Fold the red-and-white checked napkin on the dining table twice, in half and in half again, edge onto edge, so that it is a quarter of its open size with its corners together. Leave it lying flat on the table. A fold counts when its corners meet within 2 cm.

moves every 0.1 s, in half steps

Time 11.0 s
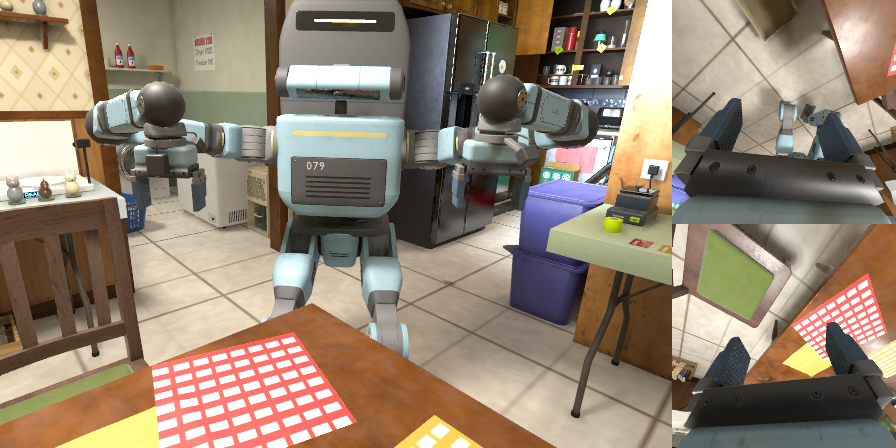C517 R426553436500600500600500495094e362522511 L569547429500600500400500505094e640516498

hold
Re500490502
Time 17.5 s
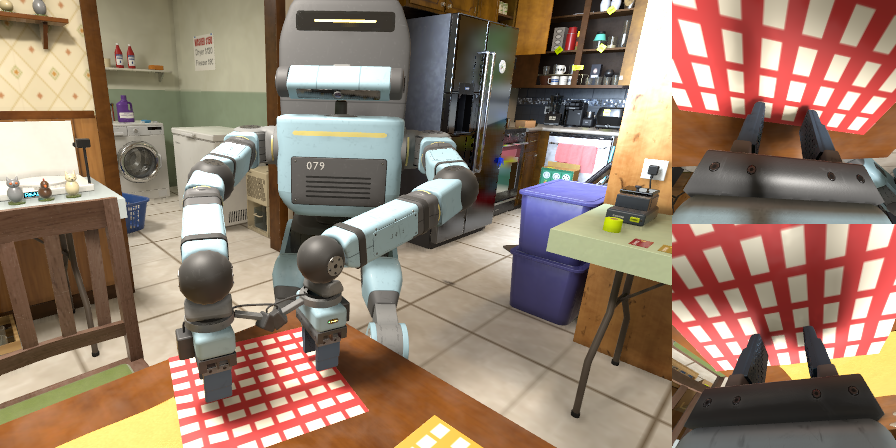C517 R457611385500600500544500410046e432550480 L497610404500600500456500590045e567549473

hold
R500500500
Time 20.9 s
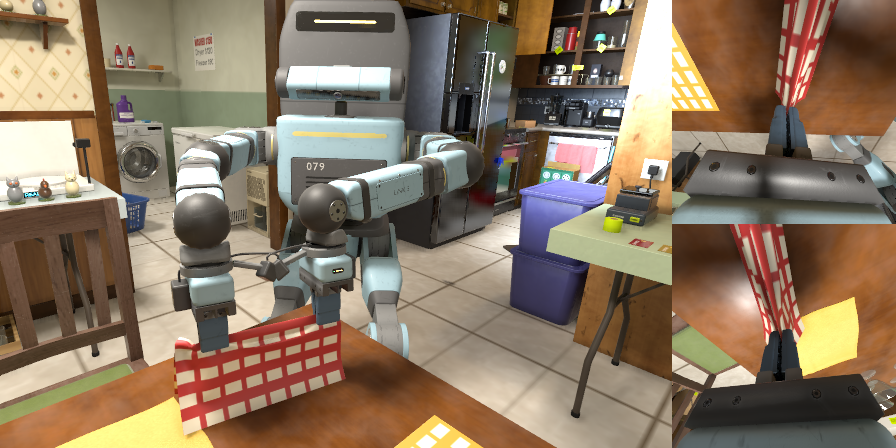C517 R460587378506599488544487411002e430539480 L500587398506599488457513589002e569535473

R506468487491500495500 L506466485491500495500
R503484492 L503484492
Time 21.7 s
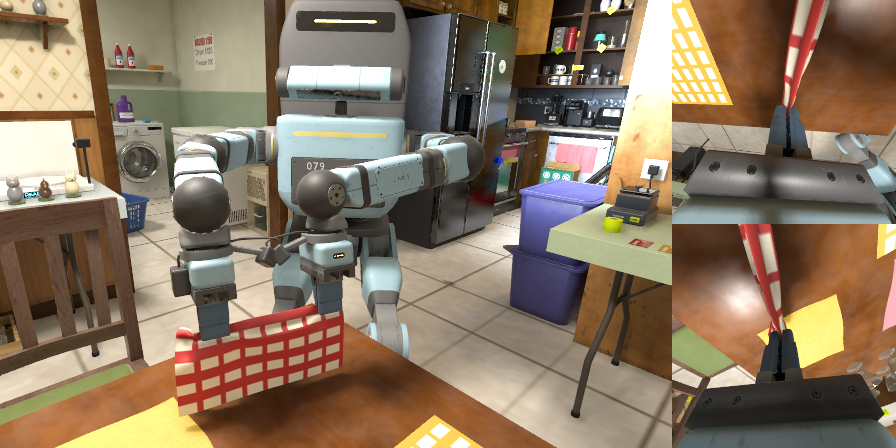C517 R460584378508598482543480412002e424536481 L500584397509598482457520588002e569532473

R475520542480500489500 L477518541481500491500
R476522550480500489500 L476520550481500491500
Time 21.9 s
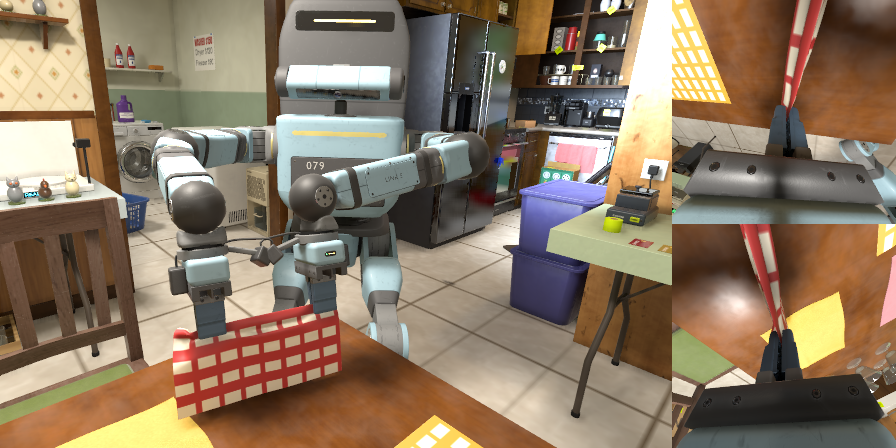C517 R458586382512596475542472414002e409534483 L497586402512596474458529586002e572531473

R473524554479500491500 L477524552481500491500
R471528556479500491500 L473528554481500491500e496484503
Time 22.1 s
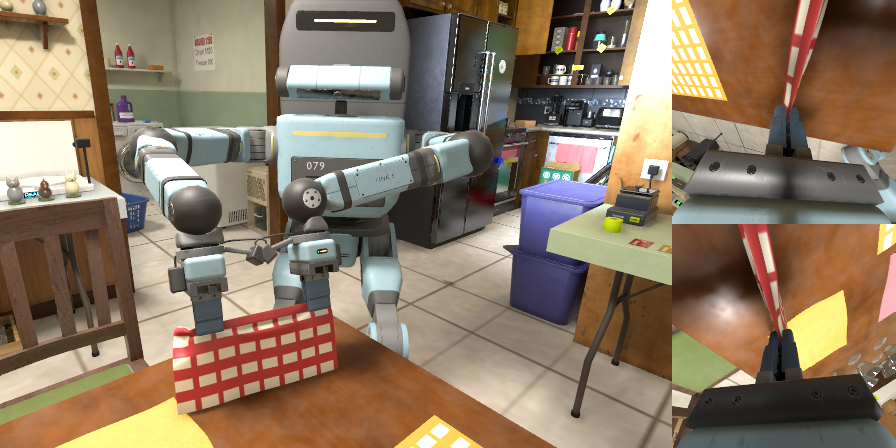C517 R455588388515593467541463416002e396533488 L495588408516593467459537584002e573530473

R473536556480500489500 L473536554480500489500
R475544554482500488500 L475544552480500489500
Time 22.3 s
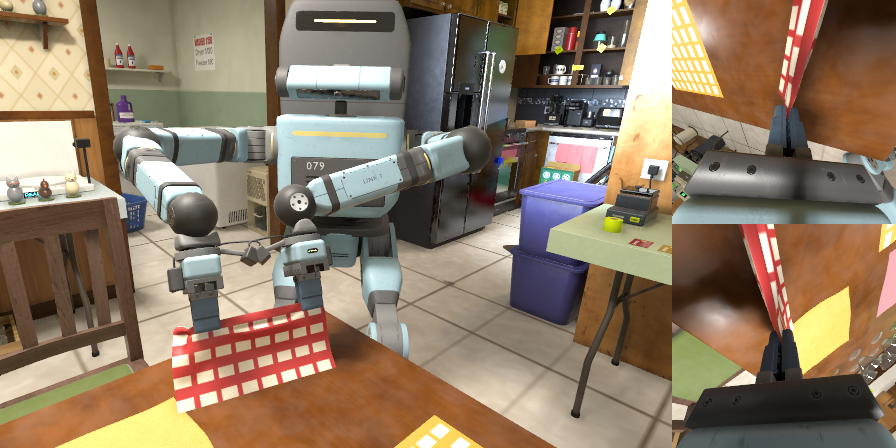C517 R452592394519589459539455420002e385534493 L492592414520589460461545580002e571528473

R476552548480500489500 L478550547481500491500
R478552543480500489500 L478550543481500491500
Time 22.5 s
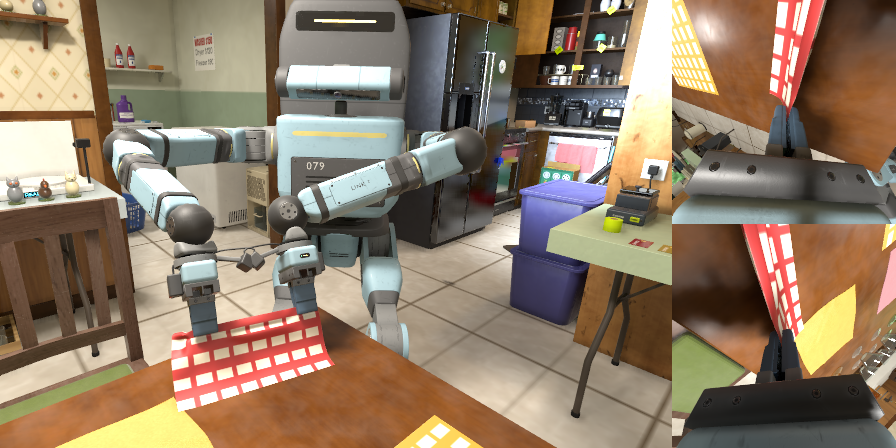C517 R449598400523585452537447423002e377536497 L489598419523585453463552576002e569529473

R481550539481498491500 L481550537481500491500
R486548532481498491500 L486548530481500491500
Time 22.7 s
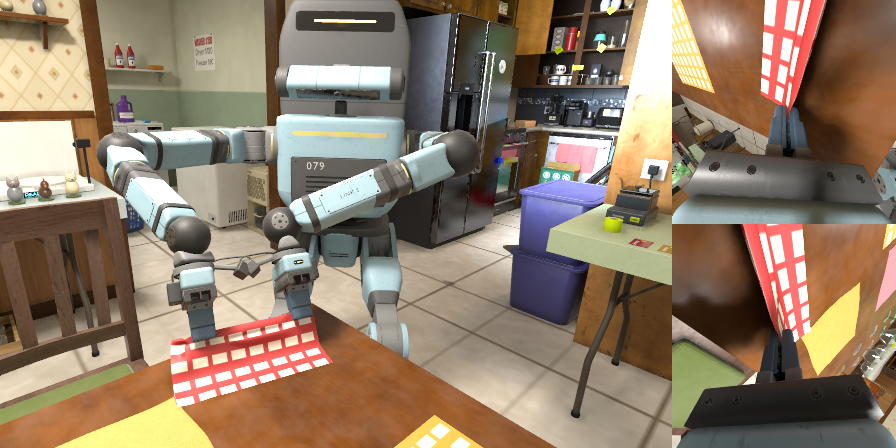C517 R447603404526580446535440428002e371539501 L487603423526580446465560572002e565531474

R489540524489500493500 L489540524489500493500e470512502
R490532517498500498514 L490532517496500499514
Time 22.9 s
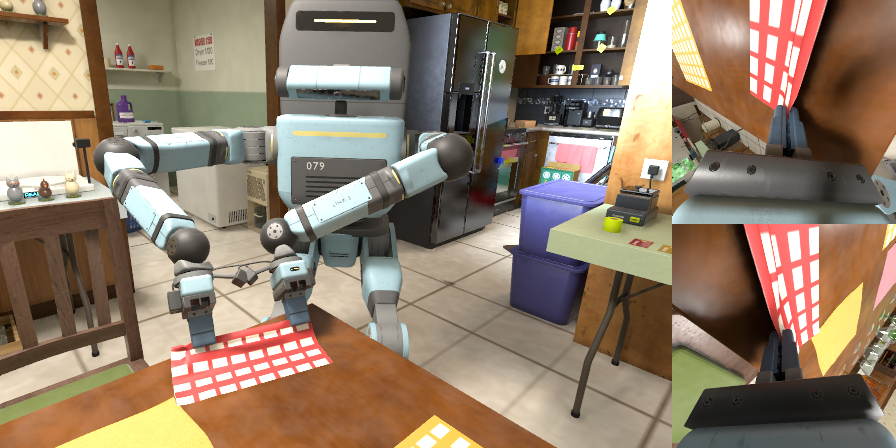C517 R446608407528577442534436431002e368542503 L486608426528577442467564569002e562532474

R495522511 L495520511
R497512505 L499512506
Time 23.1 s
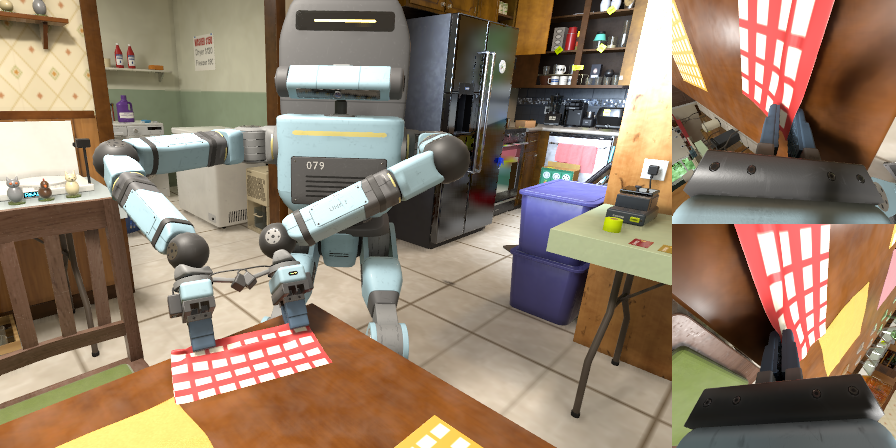C517 R445611408528577442534436431008e367543504 L485611428528576442466564569016e561534474

R498504500
hold
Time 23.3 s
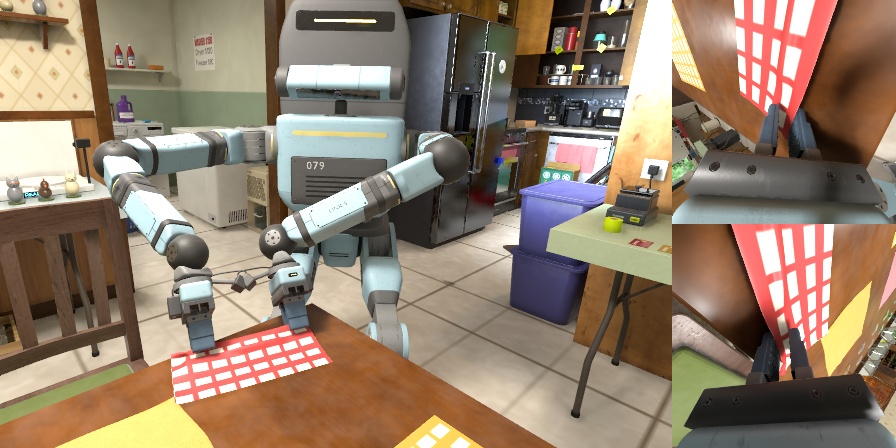C517 R445611408528577442534436431016e367544504 L485611428528576442466564569016e561534474

hold
hold
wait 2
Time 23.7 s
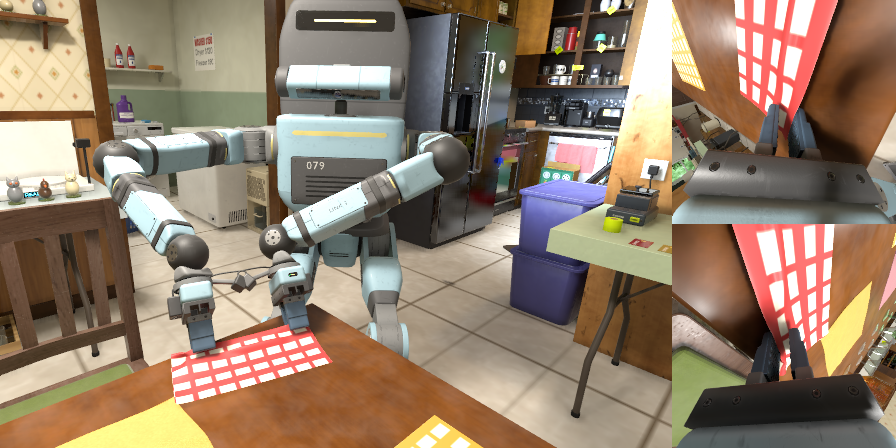C517 R445611408528577443534436431016e367544504 L485611428528577442466564569016e561534474

R495486511500500500504 L495486511500500500504
R491474519500502500506 L493472519502500500510
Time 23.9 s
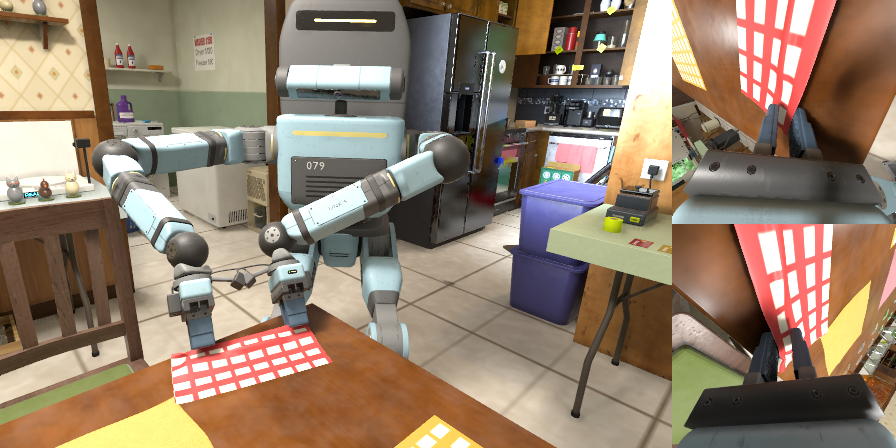C517 R444609410528577442534436431022e366543505 L484609429528577442466564569026e561533474

R491474519504510497500 L502464518504500501500
R496480513510522497505 L522460511508500503514
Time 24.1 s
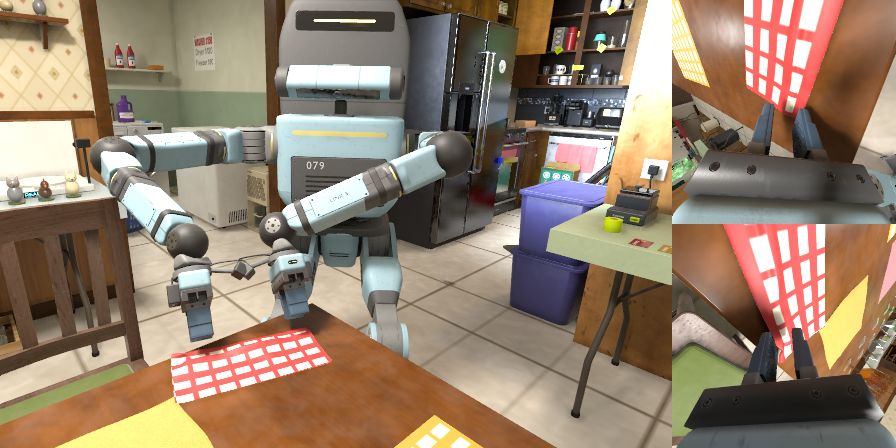C517 R443607412526578443529437428027e365542506 L485605431527578444466563570036e563531474

R501478510517536494500e509480493 L551448507515500506500e568460499
R510468511523546493505 L572436510519500509514e595454501
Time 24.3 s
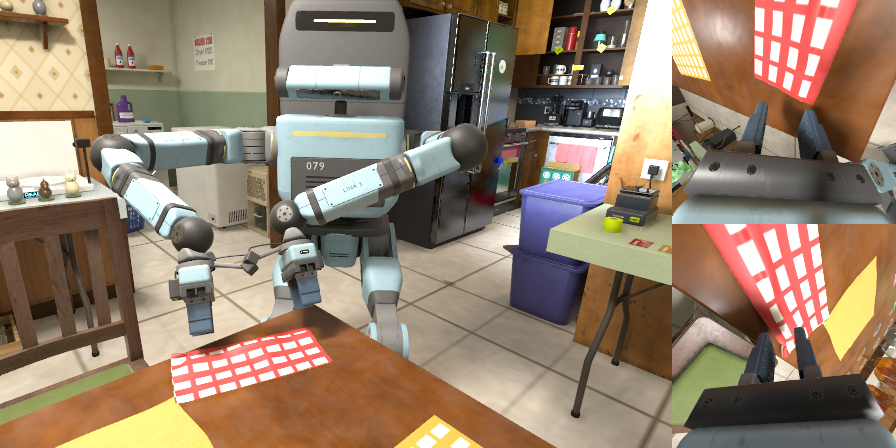C517 R444604413519581445515442420032e365540506 L492598432525582449464557574050e570527474

R517466508525550493500 L588434510522500511500e616462506
R525472503525552491504 L594442507524500511514e617470512
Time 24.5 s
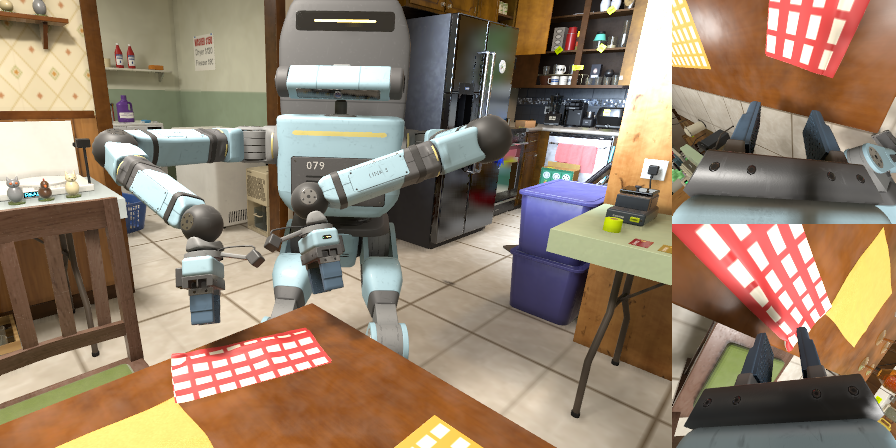C517 R446600414512586450497450413036e368537503 L502591433521587456462549578064e582522474

R530482498525552491500 L596450505524500511500e616480519
R534486495525552493505 L598452507522500511514e612484525
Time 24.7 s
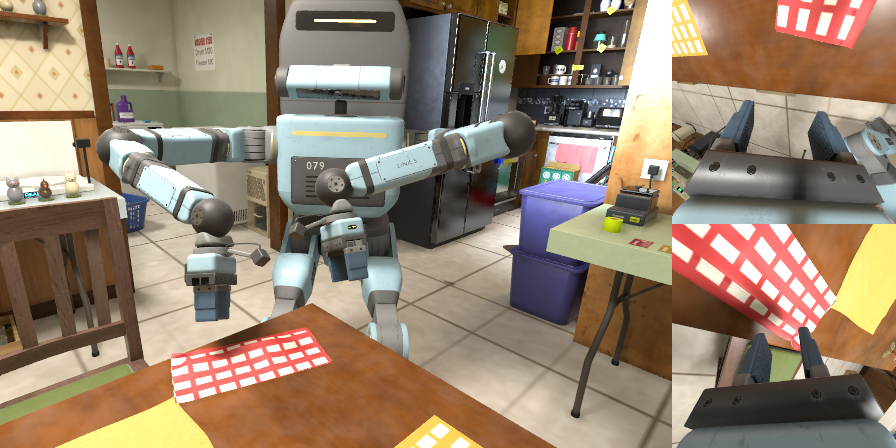C517 R450598413505590457477459411041e373535500 L512586434517591463460540582078e595520476

R538492495525552493500 L602454506521500509500e611488531
R539500493525550493504 L603458504523500509512e606492536
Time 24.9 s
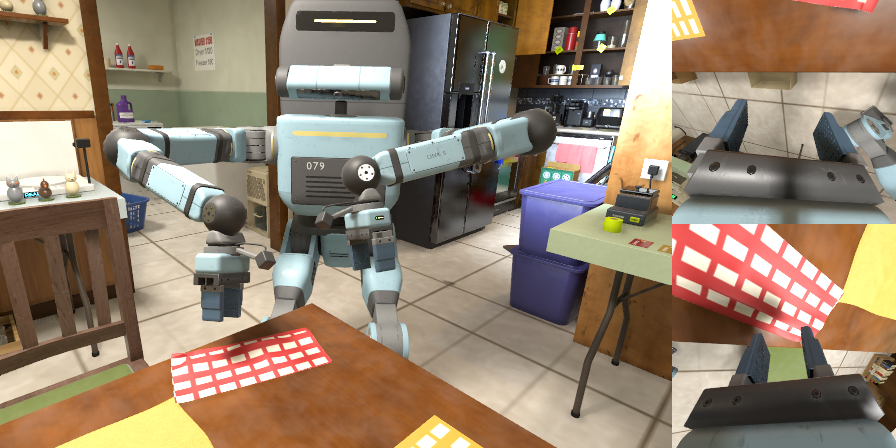C517 R454598413500594466458469414045e379535496 L524580435514595471459532585092e607518480

R537510493525550491500 L603462504524498511500e598496539
R533518493525552491500 L605464504524498511500e597502543
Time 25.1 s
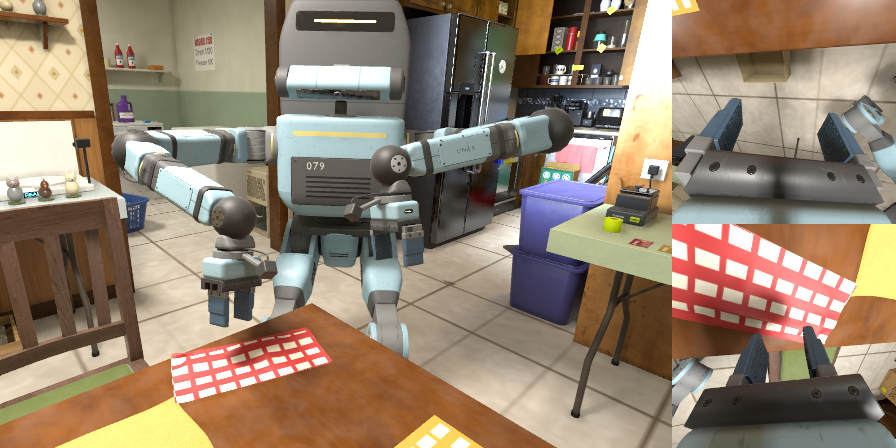C517 R458599412498597475441479422045e386536492 L535576435509597480457522588094e619518484

R529526494525552493500 L605468504521500509500e591506546
R524532495525550493500 L605472502521500509500e579506546
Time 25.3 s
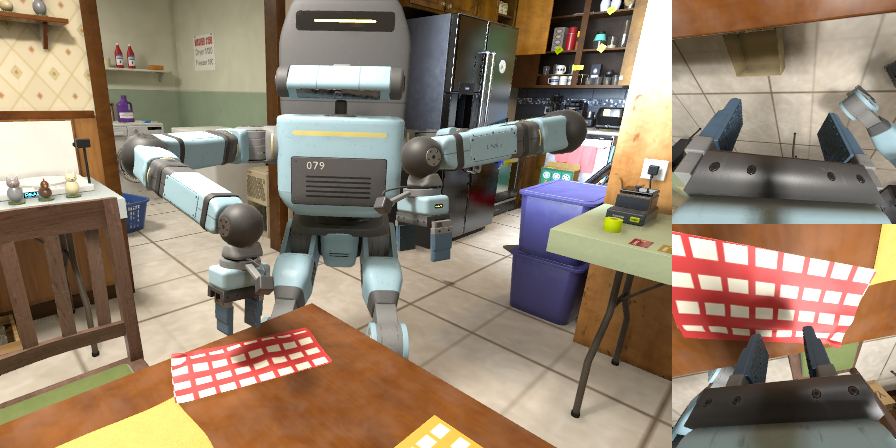C517 R461602411497599486426488434045e392538489 L547573436506599488457513589094e629518489

R516532498521544491500 L593478501519500509500
R508530501517536494500 L577484500515500508500
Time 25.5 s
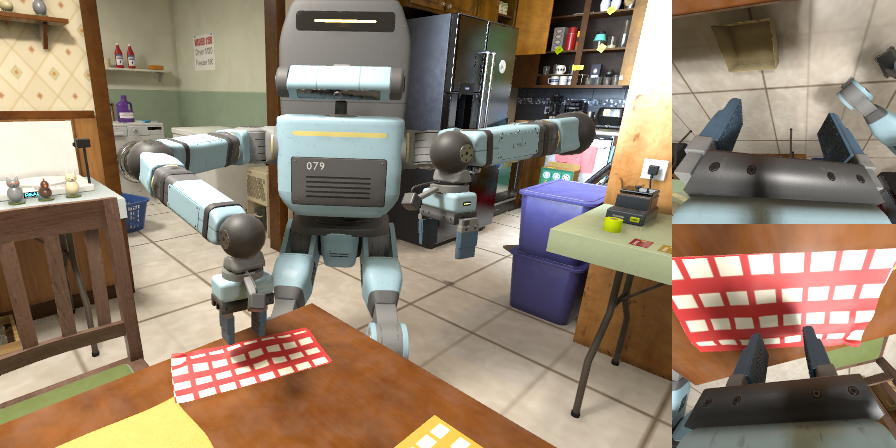C517 R463606411499600494416496446045e396541487 L557571436502600495457506590094e637520494

R504522501514526496500 L557492500513500504500
R502516502508518497500 L538498499508500503500
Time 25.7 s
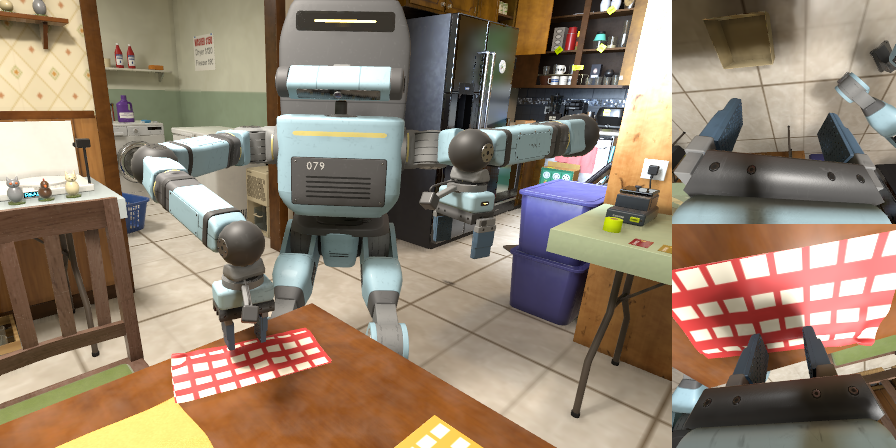C517 R463608411499600499411499454045e399543486 L563570436500600499457501590094e641521497

R500508502504510497500 L518500500
hold
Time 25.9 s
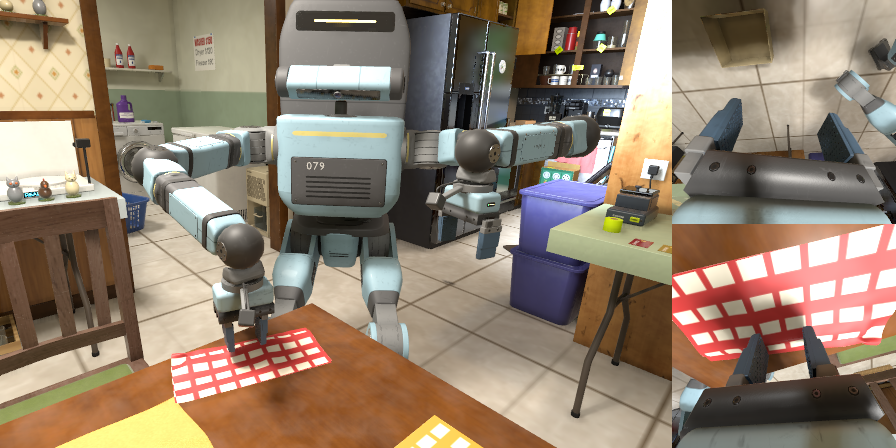C517 R463609412500600500410500456045e399544486 L564570436500600500457500590094e643522498

L500500500
hold
R498502498
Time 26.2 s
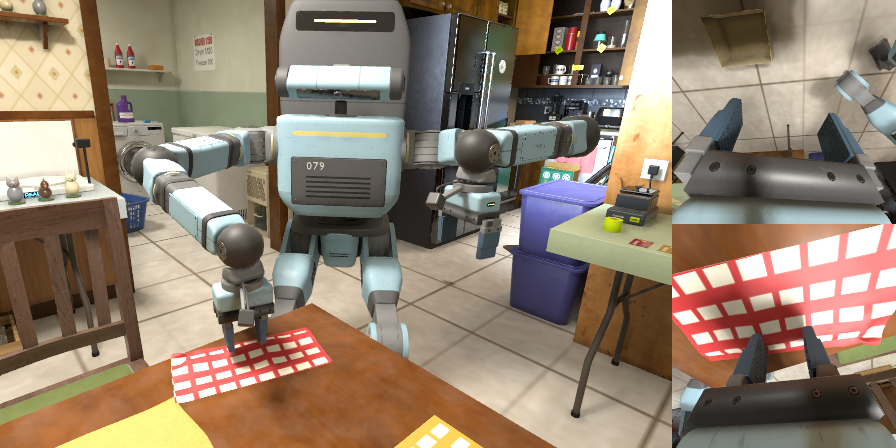C517 R463609412500600500410500456045e399544486 L564570436500600500457500590094e643522498

R498514500500498500500
R496526501500496500500
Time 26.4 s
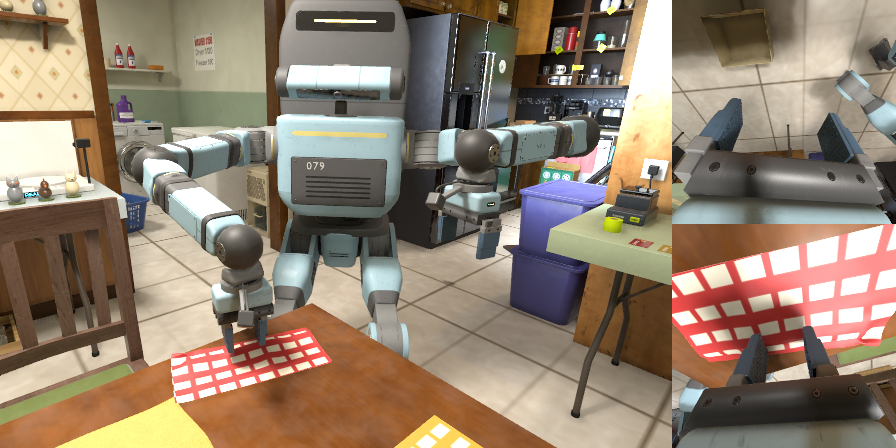C517 R463610412500600500410500456045e399544486 L564570436500600500457500590094e643521498

R498528500
R500524500
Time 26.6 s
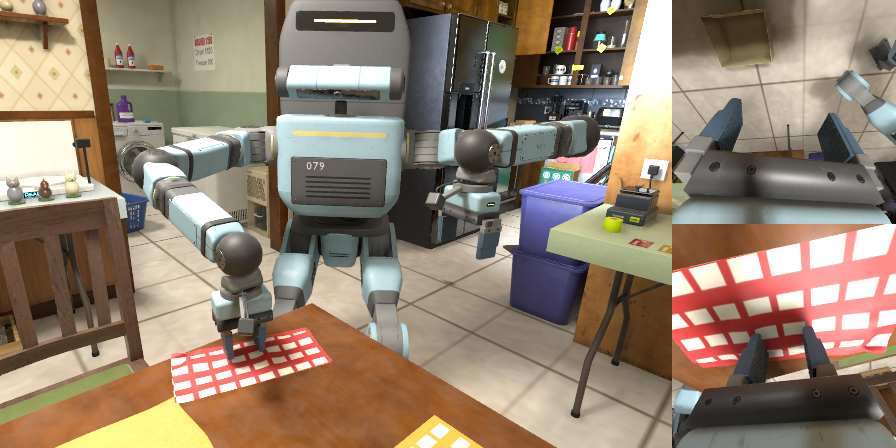C517 R462613412500600500411500455045e399546486 L564570435500600500457500590094e643521498

R500512500
R500504500500500500496
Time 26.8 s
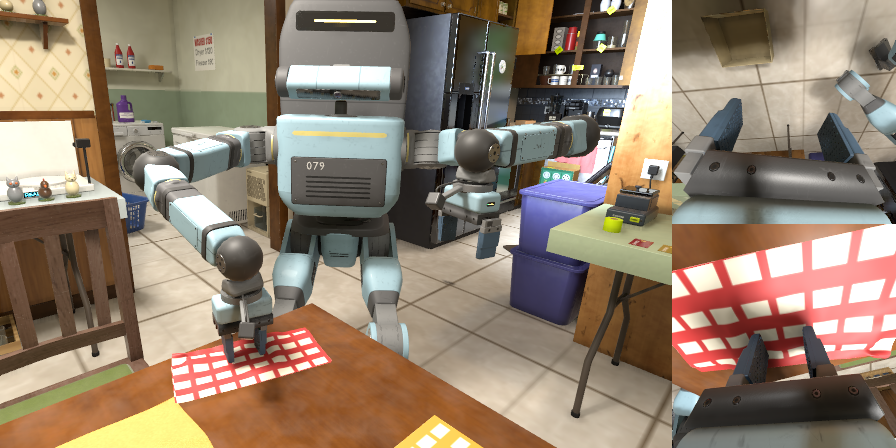C517 R462614412500600500411500455045e399547486 L564570436500600500457500590094e643521498

hold
R500504500500500500495
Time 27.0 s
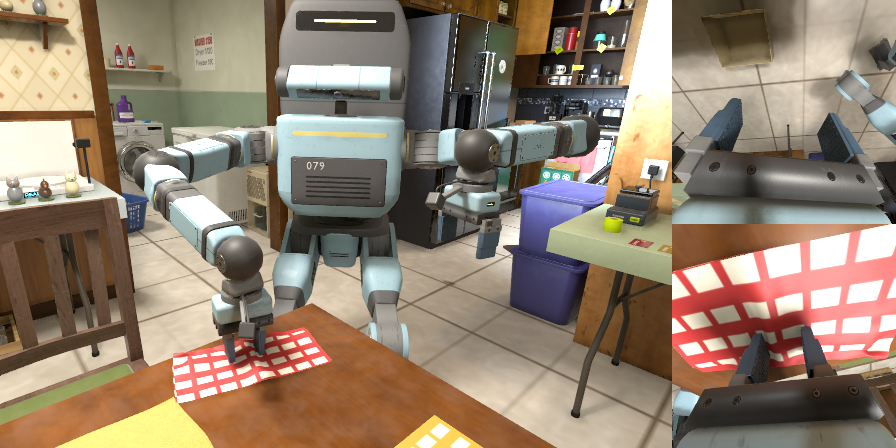C517 R462614412500600500411500455041e399547486 L564570436500600500457500590094e643521498

hold
R500504500500498500492
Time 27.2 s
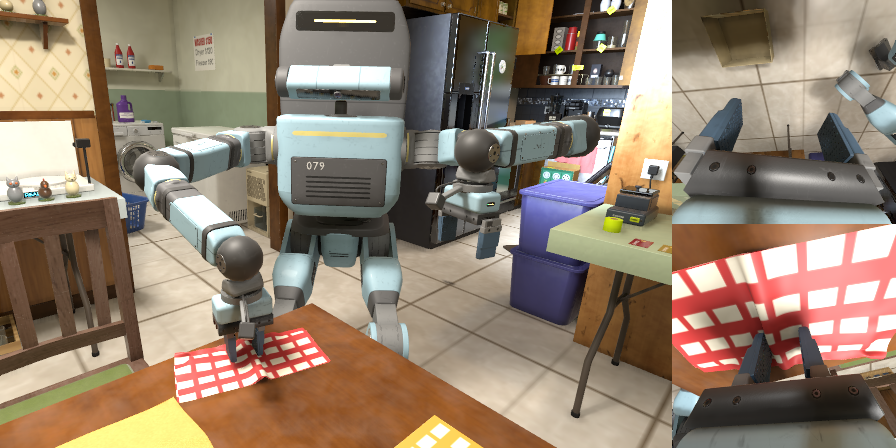C517 R462614412500600500411500455036e399547486 L564570436500600500457500590094e643521498

hold
R500504500500500500490
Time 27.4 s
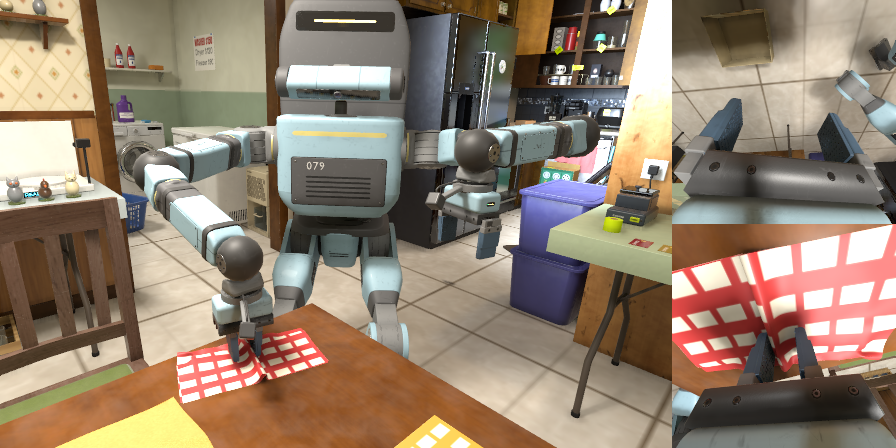C517 R462614412500600500411500454028e399547486 L564570436500600500457500590094e643522498

hold
R498504500500500500491
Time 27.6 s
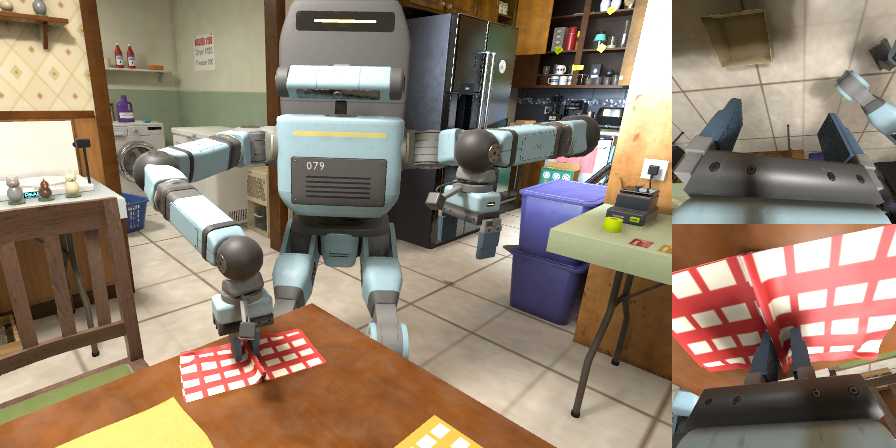C517 R463614412500600500411500454019e399547486 L564570436500600500457500590094e643522498

R498504500500500500491
R500504500500500500495
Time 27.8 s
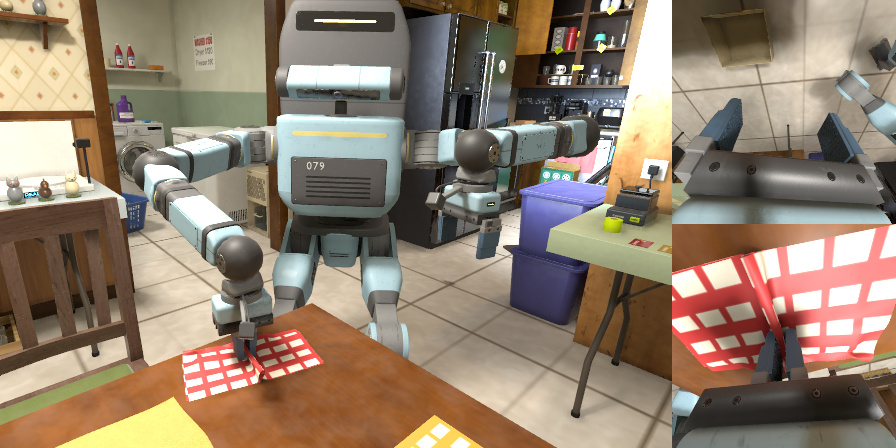C517 R462614412500600500411500454009e399547486 L564570436500600500457500590094e643522498

hold
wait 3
R500500500
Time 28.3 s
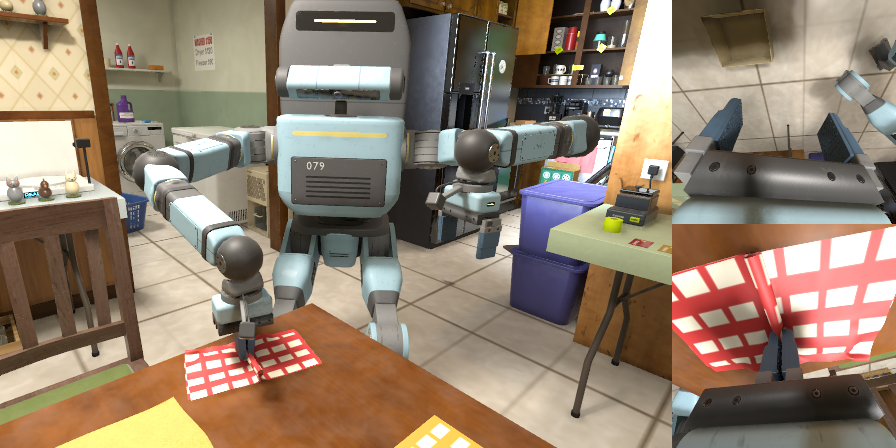C517 R462614412500600500411500454002e399547486 L564570436500600500457500590094e643521498

R498492500500500502500
R498478498495500511500
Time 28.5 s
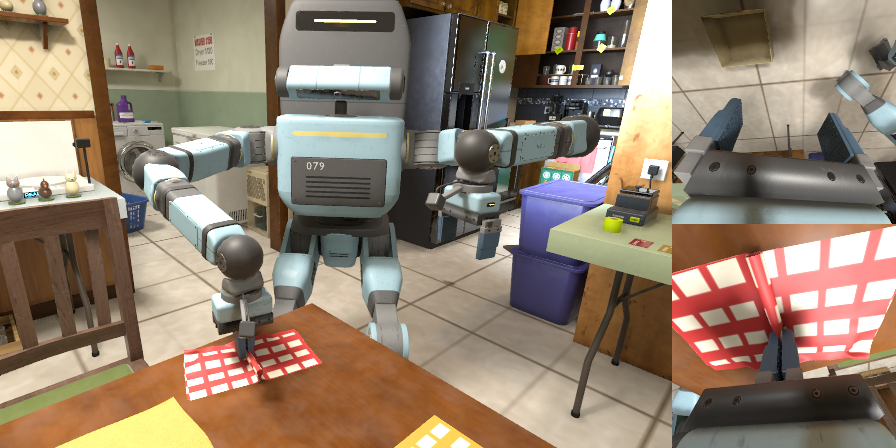C517 R462613412498600500411498454002e399546486 L564570435500600500457500590094e643522498

R495462497489500520500
R489446495486500528500
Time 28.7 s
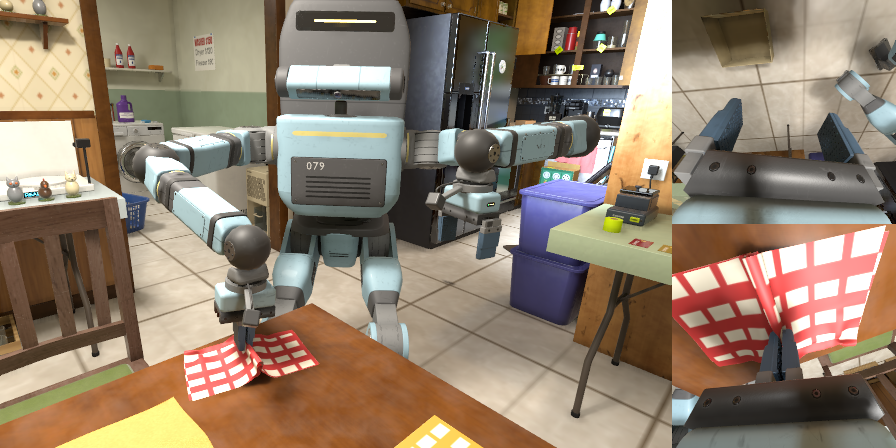C517 R461608411489599494412488455002e400542486 L564570436500600500457500590094e643521498

R481434491484500532500
R474428485482500533500
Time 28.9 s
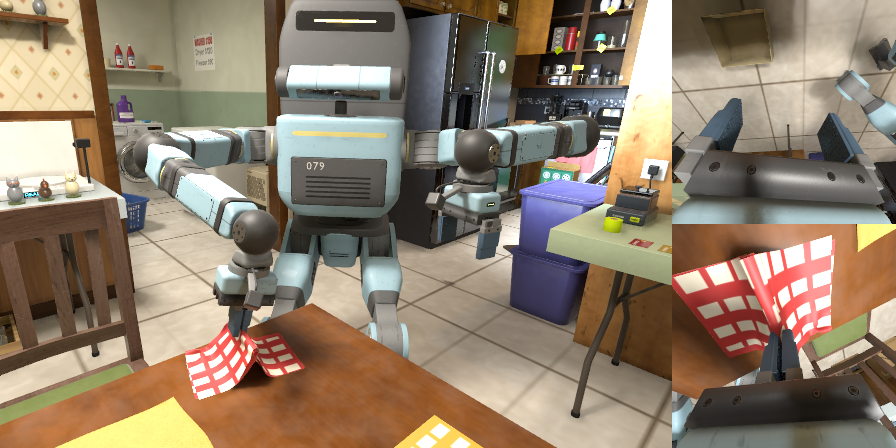C517 R460602410480597490413477456002e401536486 L564570435500600500457500590094e643521498

R468430484482500533500
R463434481483500535500
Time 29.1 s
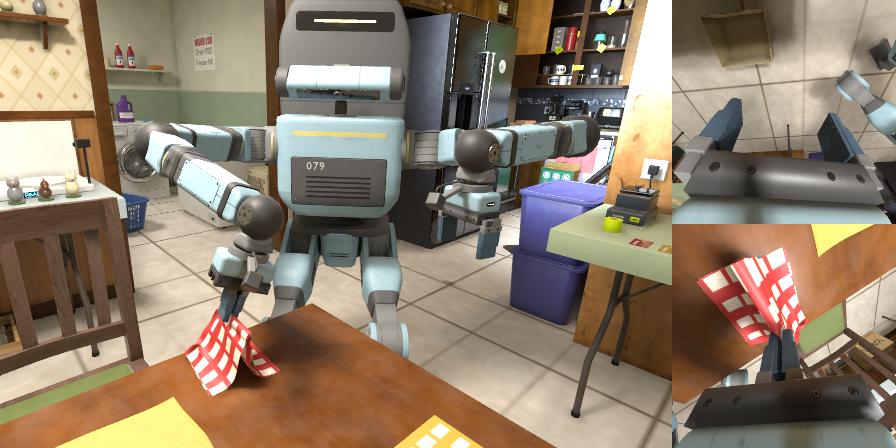C517 R455592408465592481418460458002e402530486 L564570436500600500457500590094e643521498

R465440481485500534500
R472454486485500534500
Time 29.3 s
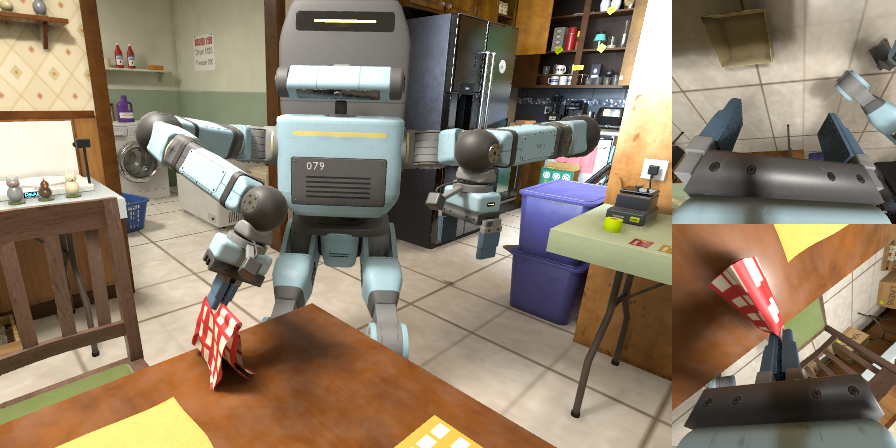C517 R451586406453585476424447461002e404525486 L564570436500600500457500590094e643521498

R478468489484500532500
R489482493489500520500
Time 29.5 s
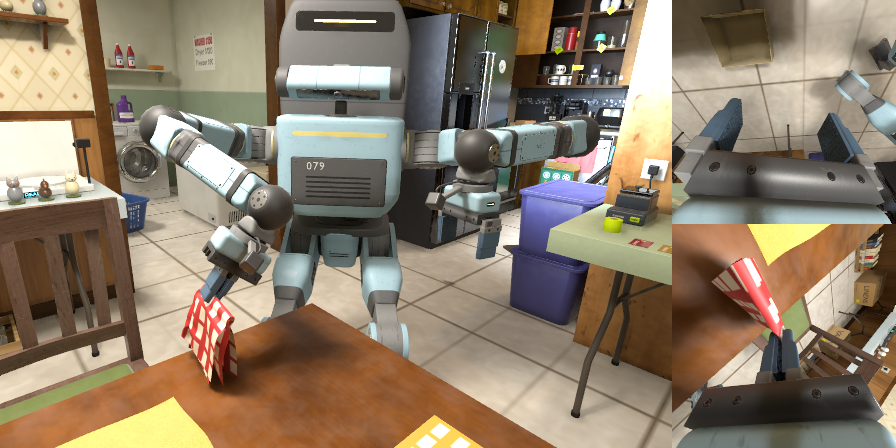C517 R449583405444578471431437464002e406522486 L564570436500600500457500590094e643522498

hold
hold
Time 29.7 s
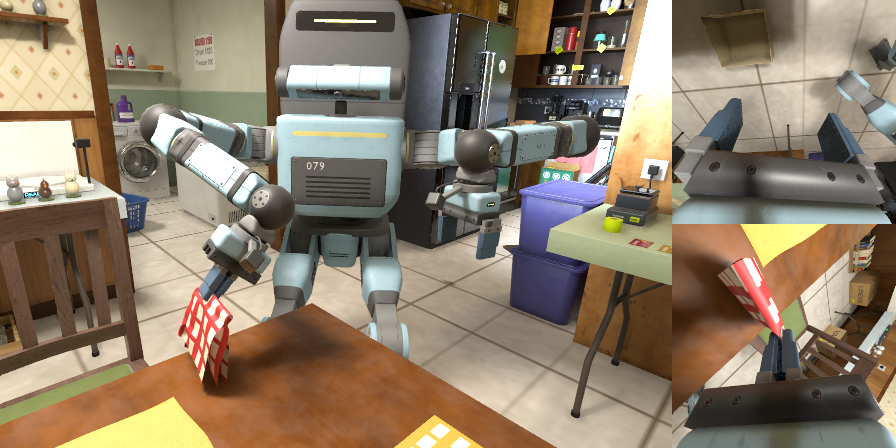C517 R449583405443577470432436465002e406521486 L564570435500600500457500590094e643522498

R500502500
hold
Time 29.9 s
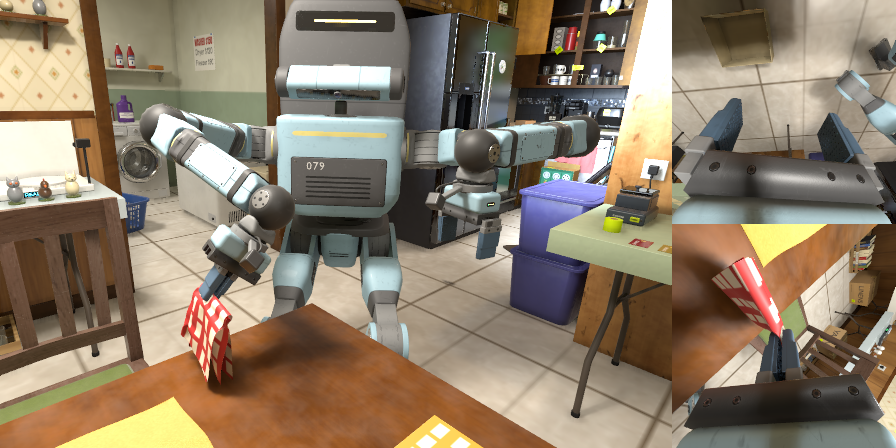C517 R449583405443577471432436465002e406521486 L564570435500600500457500590094e643521498

hold
hold
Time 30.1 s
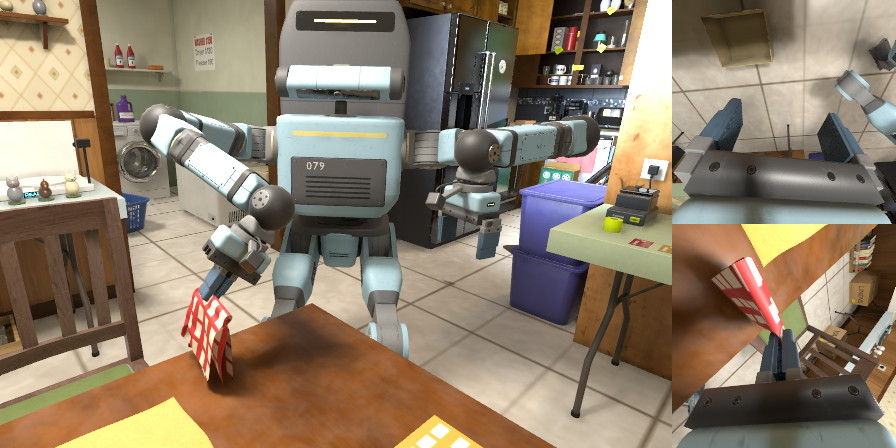C517 R449583405443577471432436465002e406521486 L564570436500600500457500590094e643522498

R506512503494500515500
R515522508487500526500
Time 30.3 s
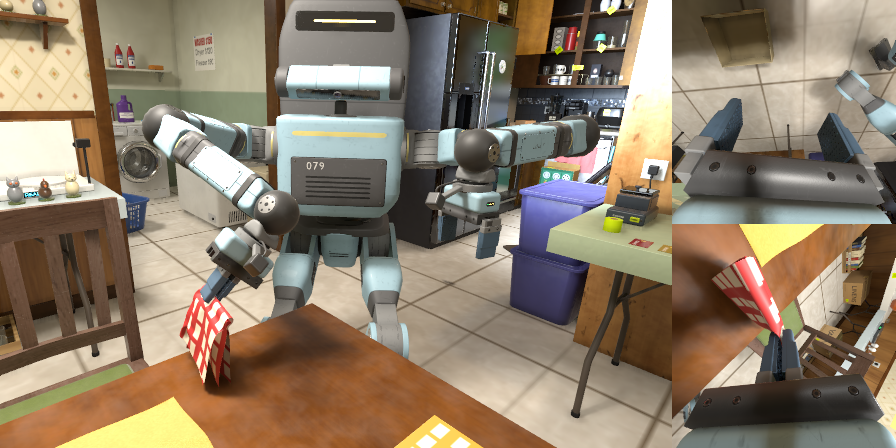C517 R450585405438572468436430467002e408521485 L564570436500600500457500590094e643521498

R530526514491500519500
R539526521e533506491 L500500500
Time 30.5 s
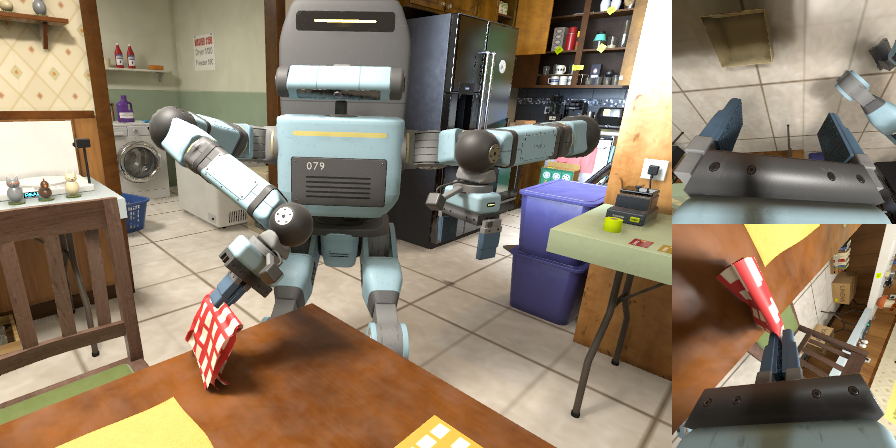C517 R454588407434567466440426469002e412522484 L564570435500600500457500590094e643522498

R550518525e533500493
R559510530e533502493
